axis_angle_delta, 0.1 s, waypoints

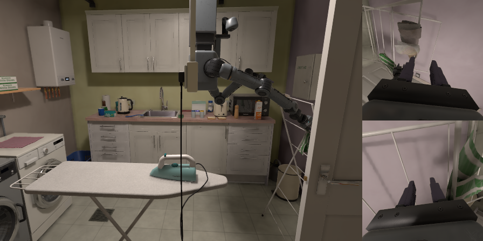R 818 -229 1076, 82 -13 -56, -55 9 -83, 38. L 591 87 1385, 89 -15 -43, 42 -7 90, 40. Base. Camera -308 -1613 1497, 9 97 -23, 100 -9 0

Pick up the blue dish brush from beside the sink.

right position: 0.1 0.0 -0.1; rotation: 1.00 -0.02 0.03 0.4
left position: 0.0 0.0 0.0
base: 0.0 0.0 0.0
